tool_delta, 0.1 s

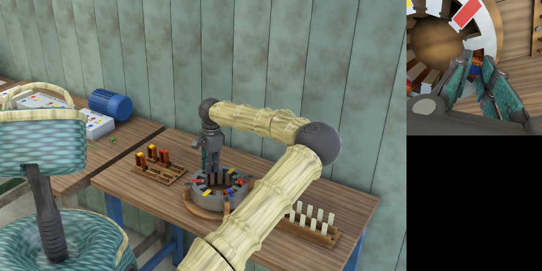R 17 910 1362, -1 100 4, -44 -4 90, 18. Camera 1007, 0 50 87, 100 1 0

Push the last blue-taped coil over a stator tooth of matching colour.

R500501499499500500513
